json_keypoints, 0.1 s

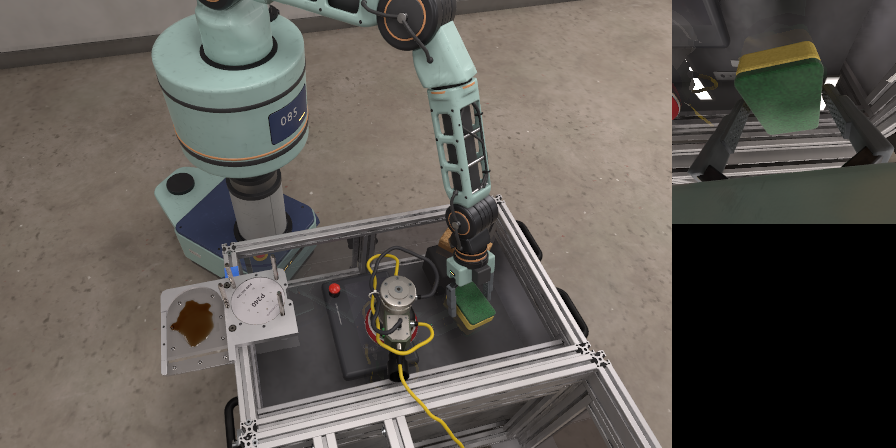R 706 -120 22, 29 -19 -94, 54 84 0, 80. Camera 723 -705 939, -33 53 -78, 85 53 0
{"arm": {"points": [672.1, -97.9, 135.0, 679.2, -162.4, 22.3, 733.5, -78.4, 22.1]}}

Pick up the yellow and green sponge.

{"arm": {"points": [673.0, -98.0, 132.5, 680.4, -162.4, 19.8, 734.7, -78.5, 19.7]}}
